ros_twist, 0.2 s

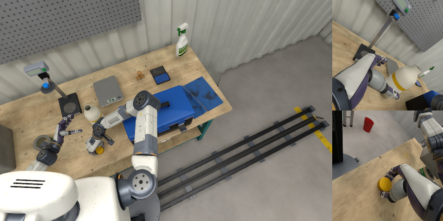R 373 32 15, 0 0 -100, -47 88 0, 36, tips 16 20 125, 24 73 125, 6 70 125, -10 43 56, -22 41 51. L 522 106 144, 35 -91 -21, -93 -36 0, 96, tips 15 13 123, 21 -106 124, 4 -107 125, -12 -107 121, -28 -105 102. Base. Camera 5 -296 1130, 41 -11 -90, -27 -96 -1

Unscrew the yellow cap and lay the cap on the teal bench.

right_twist: {linear: {x: -0.001, y: 0.001, z: 0.003}, angular: {x: 0.00, y: 0.00, z: 0.00}}
right_gripper: {position: 0.021}
right_thumb: {thumb_x: -0.003, thumb_y: -0.028, thumb_z: 0.006}
right_index: {index_x: 0.004, index_y: 0.020, index_z: 0.003}
right_middle: {middle_x: -0.002, middle_y: 0.009, middle_z: 0.002}
right_ring: {ring_x: 0.000, ring_y: 0.000, ring_z: 0.000}
right_little: {little_x: 0.000, little_y: 0.000, little_z: 0.000}
left_twist: {linear: {x: 0.000, y: 0.000, z: 0.000}, angular: {x: 0.00, y: 0.00, z: 0.00}}
left_gripper: {position: 0.096}
left_thumb: {thumb_x: 0.000, thumb_y: 0.000, thumb_z: 0.000}
left_index: {index_x: 0.000, index_y: 0.000, index_z: 0.000}
left_middle: {middle_x: 0.000, middle_y: 0.000, middle_z: 0.000}
left_ring: {ring_x: 0.000, ring_y: 0.000, ring_z: 0.000}
left_little: {little_x: 0.000, little_y: 0.000, little_z: 0.000}
cmd_vel: {linear: {x: 0.000, y: 0.000}, angular: {z: 0.00}}
